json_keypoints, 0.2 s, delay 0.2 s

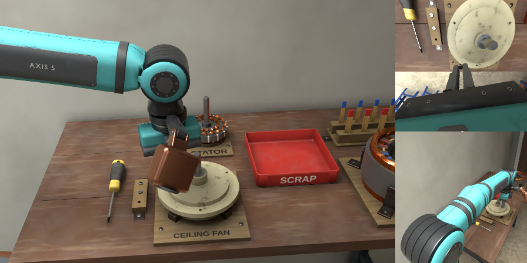R 591 199 129, 0 0 -100, 83 55 0, 10. Camera 841 -394 639, -26 80 -53, 95 30 -3
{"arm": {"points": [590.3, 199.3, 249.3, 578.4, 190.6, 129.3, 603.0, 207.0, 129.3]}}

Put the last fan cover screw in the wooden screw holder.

{"arm": {"points": [511.3, 210.8, 196.7, 504.8, 202.3, 76.7, 517.6, 218.2, 76.7]}}
